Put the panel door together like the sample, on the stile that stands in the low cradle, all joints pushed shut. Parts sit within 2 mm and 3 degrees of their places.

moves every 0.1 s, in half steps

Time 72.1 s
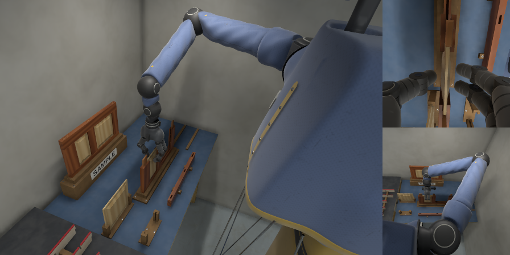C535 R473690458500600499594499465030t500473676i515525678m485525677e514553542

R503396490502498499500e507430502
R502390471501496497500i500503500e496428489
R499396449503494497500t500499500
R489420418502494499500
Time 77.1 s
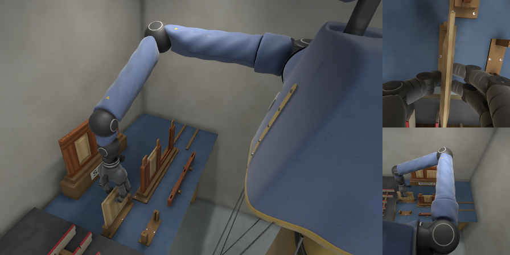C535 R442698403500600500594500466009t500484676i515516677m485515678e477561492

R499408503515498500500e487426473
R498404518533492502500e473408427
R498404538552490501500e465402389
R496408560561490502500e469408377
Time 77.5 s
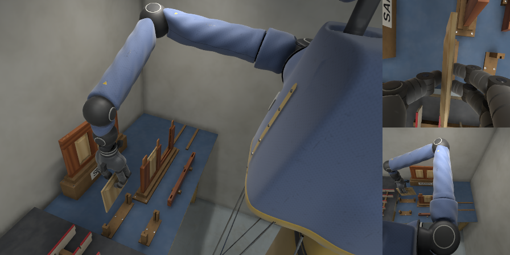C535 R441679409498598520595508471009t500484676i515516677m485515678e473543480

R498416576559492502500e479414388
R503426594553494503500e491408402
R507432600545498504500e501398411
R513438603536500503500e511404435
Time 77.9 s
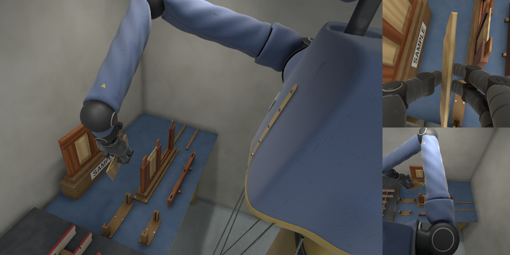C535 R442663427495585553596519479009t500484676i515516677m485515678e471523461

R517444603527502504500e515434483
R523450607517504506500e520456535
R526454610509504505500e528462571
R533458612500506504500e542456602
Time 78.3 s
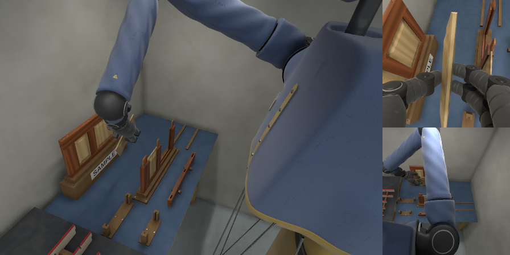C535 R446653450493577563595525480009t500484676i515516677m485515678e476510466

R538460612491506504500e558454625
R542468600486506503500
R541472587482506503500
R540476574478506500500
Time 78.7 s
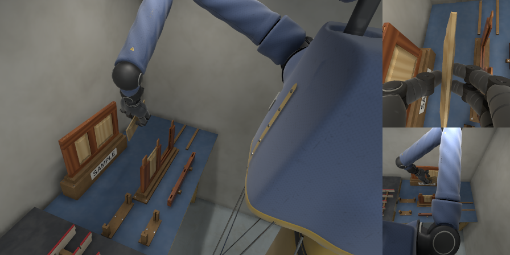C535 R453647471493583556593526474009t500484676i515516677m485515678e490501494

R539480566476504499500
R539484562474502500500e605492639
R541488559471502498500e611502635
R541490555471502497500e619510632
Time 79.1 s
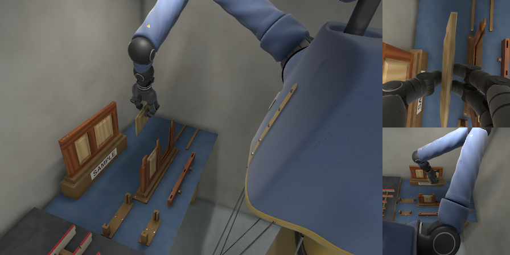C535 R461644485494592539593519468009t500484676i515516677m485515678e511498522

R540490551471502497500e622520624
R539492549469500497500e627526615
R538494547468498495500e631532607
R538496547467498494500e628538596
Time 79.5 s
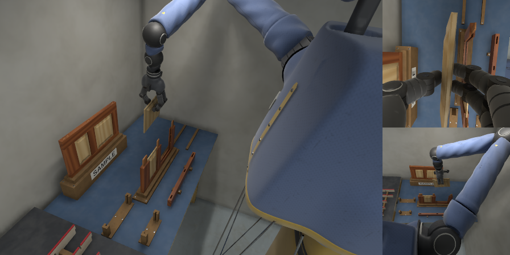C535 R469643496497598518593509465009t500484676i515516677m485515678e537503546

R535498544467498494500e623552587
R526496533473498496500e595552566
hold
R502496499
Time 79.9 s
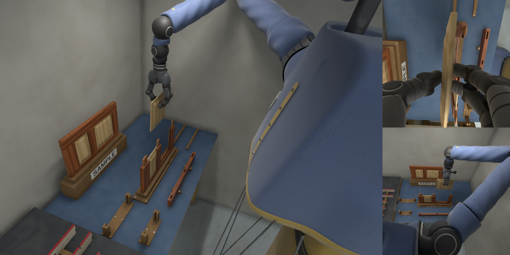C535 R475644504500600500594500466009t500484676i515516677m485515678e555511558

hold
hold
R503496497
hold
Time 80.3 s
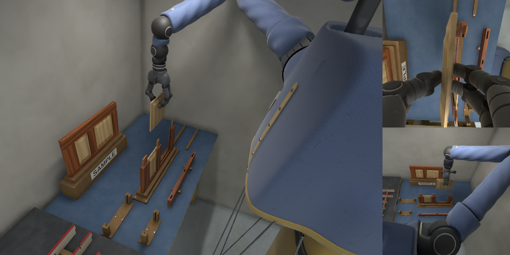C535 R475644503500600500594500465009t500484676i515516677m485515678e555511558

R506496500
hold
hold
hold
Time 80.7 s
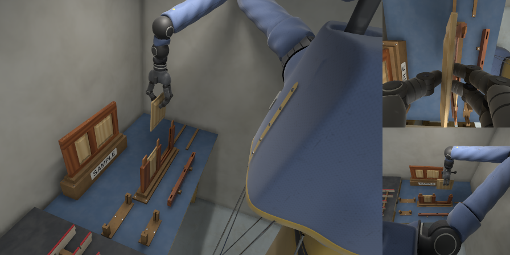C535 R475644503500600500594500465009t500484676i515516677m485515678e555511559

R520498481499498498500e510532513
R541502467499498496500e517544521
R551504465e514532514
R543502468499500498500e509512507
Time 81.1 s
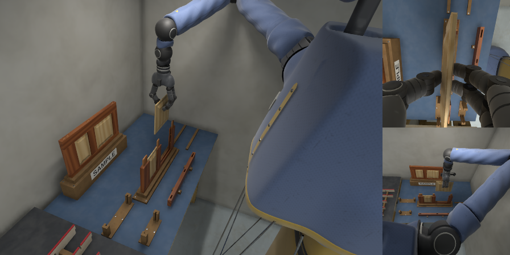C535 R481645499501600499594499466009t500484676i515516677m485515678e557516561

R529506476499500498500
R516510485
R506520493
R503528497
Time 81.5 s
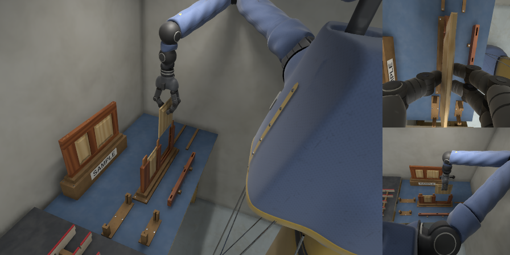C535 R485648496502600499594498466009t500484676i515516677m485515678e557517561

R503538497e495540509
R503542497e500560515
R503536497
R503526497
